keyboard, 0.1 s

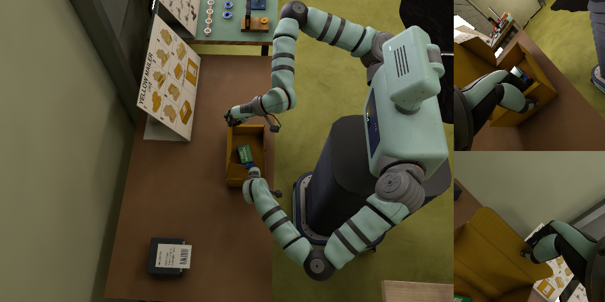R -29 1102 617, -35 94 1, -94 -35 2, 0, tips 12 33 103, 16 43 105, 1 43 105. L 50 1316 493, 0 100 0, 8 0 -100, 4, tips 13 -31 104, 17 -47 105, 4 -48 105. Base. Camera 2183, -4 90 43, 100 4 0

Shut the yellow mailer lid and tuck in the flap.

R> d3 f2 j4 index 0 -2 0 L> x4
